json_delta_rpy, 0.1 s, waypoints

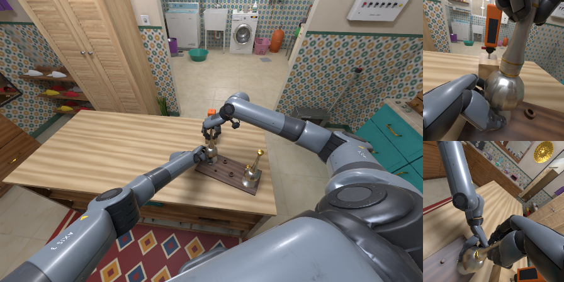R 575 -207 203, -1 -1 -100, 48 88 -1, 7, tips 16 36 123, 25 60 124, 6 59 124, -13 40 61. L 582 -199 27, -25 -64 -73, -95 29 7, 25, tips 21 -18 124, 26 -74 124, 6 -44 69, -13 -42 61. Base. Camera 118 -26 739, 61 -24 -75, -37 -93 0

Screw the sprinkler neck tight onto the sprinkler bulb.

{"right": {"position": {"x": 2.8, "y": 0.0, "z": -0.9}, "rotation": {"roll": 0.4, "pitch": -0.2, "yaw": -13.5}, "grip": 0.00, "thumb": {"thumb_x": 4.0, "thumb_y": 19.4, "thumb_z": -8.5}, "index": {"index_x": -1.0, "index_y": -10.3, "index_z": -3.8}, "middle": {"middle_x": 0.0, "middle_y": -10.7, "middle_z": -5.1}, "ring": {"ring_x": 0.0, "ring_y": 0.0, "ring_z": -1.1}}, "left": {"position": {"x": -1.5, "y": 4.2, "z": -14.0}, "rotation": {"roll": 1.2, "pitch": 0.7, "yaw": 0.3}, "grip": 0.09, "thumb": {"thumb_x": -3.6, "thumb_y": -9.5, "thumb_z": -2.0}, "index": {"index_x": -0.1, "index_y": 6.3, "index_z": -0.7}, "middle": {"middle_x": 0.0, "middle_y": 0.0, "middle_z": 0.1}, "ring": {"ring_x": 0.0, "ring_y": 0.0, "ring_z": -0.5}}, "base": {"forward": 0.5, "left": -0.1, "turn_left": 0.0}}
